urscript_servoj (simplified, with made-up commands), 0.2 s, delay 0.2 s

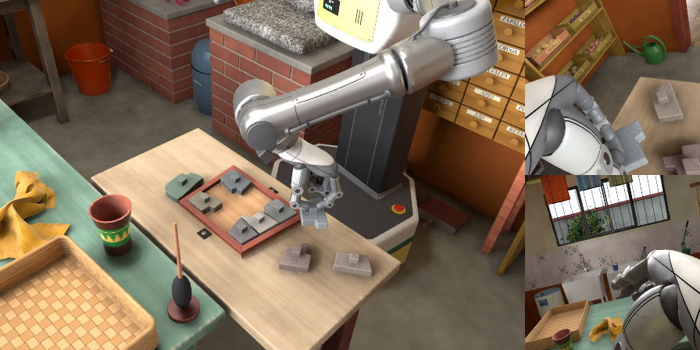R joints 41 60 -11 144 -137 68 -81, 512 -101 1009, 42 75 -52, 89 -23 39, 104, tips 9 -10 133, 25 112 135, 7 113 135, -11 113 131. L joints 82 64 -98 79 -84 104 3, 555 405 749, 6 11 -99, 88 -48 0, 1, tips 18 -39 122, 19 -65 123, 7 -48 68, -11 -46 60. Torso joints 541. Camera 1040 878 1365, -47 -62 -63, -81 58 4
right: servoj([0.7083, 1.0491, -0.1899, 2.5123, -2.3987, 1.1864, -1.4169])
right: rq_move(0)
right: set_thumb([0.009, -0.010, 0.133])
right: set_index([0.025, 0.112, 0.135])
right: set_middle([0.007, 0.113, 0.135])
right: set_ring([-0.011, 0.113, 0.131])
left: servoj([1.4333, 1.1084, -1.7019, 1.3786, -1.4597, 1.8181, 0.0441])
left: rq_move(251)
left: set_thumb([0.018, -0.039, 0.122])
left: set_index([0.019, -0.065, 0.123])
left: set_middle([0.007, -0.048, 0.068])
left: set_ring([-0.011, -0.046, 0.060])
set_torso([0.541])

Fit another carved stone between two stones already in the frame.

left: servoj([1.4741, 1.0878, -1.7135, 1.4615, -1.5960, 1.7844, -0.1397])
left: rq_move(255)
left: set_thumb([0.019, -0.052, 0.117])
left: set_index([0.021, -0.052, 0.117])
left: set_middle([0.007, -0.048, 0.069])
left: set_ring([-0.011, -0.046, 0.061])
